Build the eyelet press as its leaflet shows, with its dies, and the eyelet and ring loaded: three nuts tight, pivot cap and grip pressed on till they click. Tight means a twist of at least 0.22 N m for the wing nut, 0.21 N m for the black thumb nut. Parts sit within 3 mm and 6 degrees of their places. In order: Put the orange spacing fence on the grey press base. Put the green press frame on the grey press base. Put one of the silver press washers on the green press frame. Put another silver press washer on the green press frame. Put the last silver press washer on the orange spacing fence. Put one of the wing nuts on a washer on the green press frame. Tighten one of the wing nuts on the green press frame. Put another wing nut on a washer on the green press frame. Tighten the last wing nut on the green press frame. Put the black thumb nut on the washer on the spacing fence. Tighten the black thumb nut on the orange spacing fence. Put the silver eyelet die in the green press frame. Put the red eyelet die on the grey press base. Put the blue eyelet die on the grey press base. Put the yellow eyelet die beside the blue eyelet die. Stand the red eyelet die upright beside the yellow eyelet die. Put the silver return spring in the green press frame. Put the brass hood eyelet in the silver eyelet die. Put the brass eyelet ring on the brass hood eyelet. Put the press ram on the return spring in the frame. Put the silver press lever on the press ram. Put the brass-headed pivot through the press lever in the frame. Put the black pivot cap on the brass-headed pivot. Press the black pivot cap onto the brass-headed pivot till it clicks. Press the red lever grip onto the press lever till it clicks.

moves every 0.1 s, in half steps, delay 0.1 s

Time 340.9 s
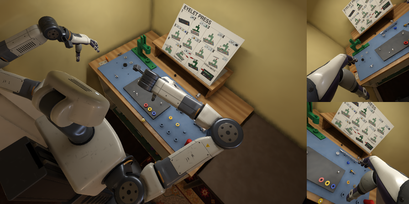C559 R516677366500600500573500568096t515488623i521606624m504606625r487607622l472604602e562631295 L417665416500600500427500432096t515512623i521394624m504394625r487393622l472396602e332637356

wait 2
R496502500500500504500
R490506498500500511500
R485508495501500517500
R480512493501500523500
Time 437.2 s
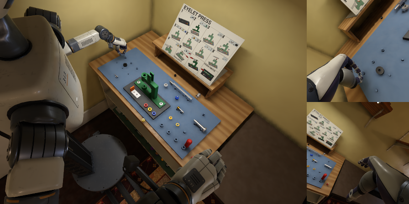C559 R532621267527594521574466557096t515488623i521606624m504606625r487607622l472604602e449622192 L452720478499600504410501456002t515466624i516441625m506456567r490459558l479460553e368669414

L565474383
L565478383499498498500
L567482382m500499499r499498499l500499499
L567490380
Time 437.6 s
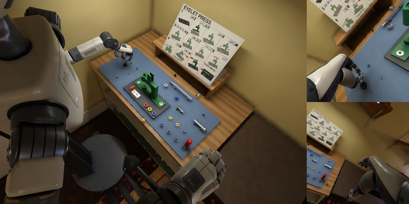C559 R532621268527594521574466558096t515488623i521606624m504606625r487607622l472604602e449622192 L465714456500600504410502456002t515466624i516441625m506456564r490459556l478459551e372675402

L567496382500500500500e533520455
L560512392e521510482
L554528407501500497500e512504502
L537542434e507502506
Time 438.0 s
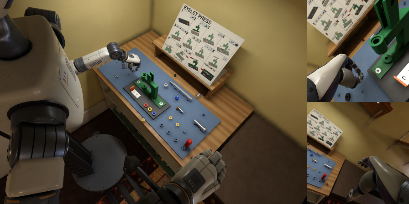C559 R532621267527594521574466558096t515488623i521606624m504606625r487607622l472604602e449622192 L477713435501600505411503455003t515466624i516441625m506455563r490457556l478458551e379679393

L520546465e502502499
L506536489e500502496
L501520497e500500496
Le499500498
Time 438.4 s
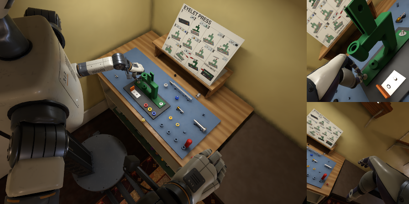C559 R532621268527594521574466558096t515488623i521606624m504606625r487607622l472604602e449622192 L484722424502600505411504455003t515466624i516441625m506455563r489457556l478458551e380680393

hold
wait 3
L500498500
hold
hold
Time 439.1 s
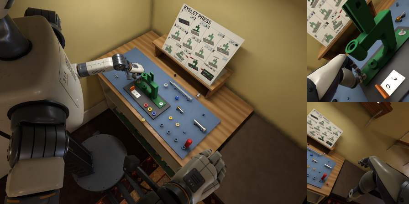C559 R532621268527594521574466557096t515488623i521606624m504606625r487607622l472604602e449622192 L483722424502600505411504455003t515466624i516441625m506455563r489457556l478458551e380680393

hold
L498506505497502497500
L496512506495504493500
L496512506495504493500
L497506503
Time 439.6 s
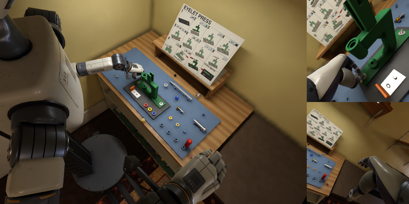C559 R532621267527594521574466558096t515488623i521606624m504606625r487607622l472604602e449622192 L483724424504600503410505457003t515466624i516441625m506455563r489457556l478458551e379679394

L501506502
L500510500
L502514499
L500514500
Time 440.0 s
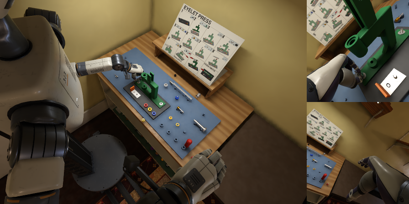C559 R532621267527594521574466557096t515488623i521606624m504606625r487607622l472604602e449622192 L483725425505600502410506457003t515466624i516441625m506455563r489457556l478458551e378679395

L500510500
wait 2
Lt501490497i501509497
Lt500497499i500503499
Lt500501500i500499500
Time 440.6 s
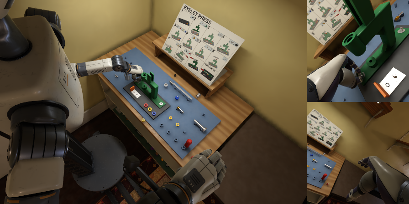C559 R532621267527594521574466557096t515488623i521606624m504606625r487607622l472604602e449622192 L483727424505600502410506457004t516467624i516440625m506455563r489457556l478458551e378679394

Lt500503500i500497500
Lt500505500i500495500
L500500500t500513500i499487500m500500502r500502504l500501504
Lt500511500i499488500m500501507r500501504l500501503
Lt500507500i500492500m500501505r500502507l501502506
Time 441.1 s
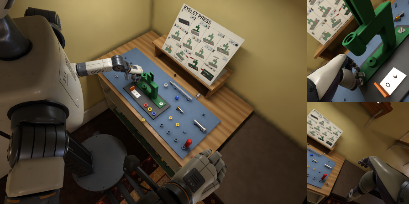C559 R532621268527594521574466558096t515488623i521606624m504606625r487607622l472604602e449622192 L483727425505600502410506457017t515475624i515431625m506455564r490458558l478459552e378679394

Li500498500m500500506r500500504l501500503
Lm500500505r500500504l500499503
L500498500m500500505r500500502l500500502
L498494494493500499500r500500502l500500502
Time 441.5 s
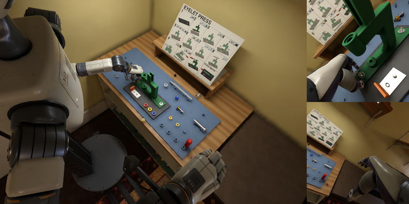C559 R532621267527594521574466558096t515488623i521606624m504606625r487607622l472604602e449622192 L483727425505600502410506457023t515480624i515427625m506456572r490459563l478459557e378679394

L495488489486498497500
L493492479473496494500r500500501l501500501
L490500472466496493500r500501501
L480506474474496496500
